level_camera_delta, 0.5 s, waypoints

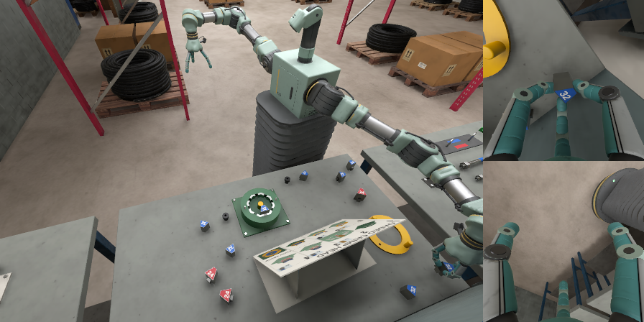R -269 547 1303, 0 100 0, 42 0 -91, 142, tips 0 -82 147, 71 41 147, -71 41 147. L 700 787 240, 6 98 -18, 100 -5 6, 26, tips 0 24 148, 15 -12 147, -15 -12 147. Base. Camera 1702, 0 73 69, 100 0 0

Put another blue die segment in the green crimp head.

R500501501500500500500 L403431602513582488485t500474487i495518494m505519494 B500500500
